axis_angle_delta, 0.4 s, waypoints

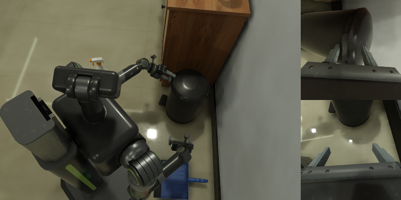R 430 -165 260, 47 45 -76, 65 -75 -4, 110. L 633 158 372, 58 -65 -49, 24 -44 87, 56. Camera -46 -358 1649, 33 33 -89, 76 -65 4

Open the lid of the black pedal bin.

right position: 0.0 0.0 0.0
left position: 0.4 -0.7 5.2; rotation: 0.06 -0.27 0.96 0.7
